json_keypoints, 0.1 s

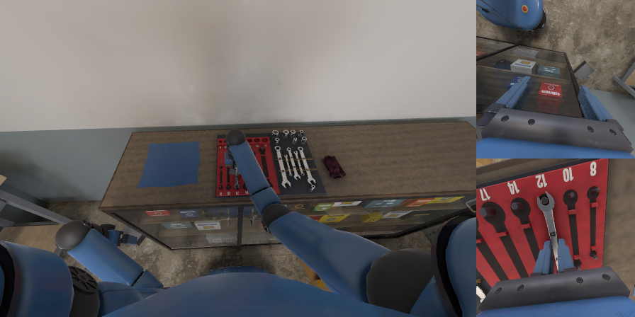R 564 -15 1034, 0 0 -100, 0 100 0, 14. L 278 449 1003, 12 0 -99, 0 100 0, 94. Base. Camera 104 -3 1743, 60 -3 -80, -5 -100 0
{"right": {"points": [564.4, -14.8, 1154.1, 564.0, -31.8, 1034.0, 564.2, 2.3, 1034.1]}, "left": {"points": [263.2, 449.4, 1122.3, 278.0, 506.5, 1003.3, 277.6, 392.5, 1003.1]}, "base": [0.0, 0.0, 0.000]}

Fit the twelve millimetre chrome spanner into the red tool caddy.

{"right": {"points": [564.1, -14.9, 1153.9, 564.1, -36.5, 1033.9, 564.2, 7.0, 1033.9]}, "left": {"points": [263.4, 449.4, 1122.3, 278.2, 506.5, 1003.2, 277.8, 392.5, 1003.1]}, "base": [0.1, 0.1, 0.000]}
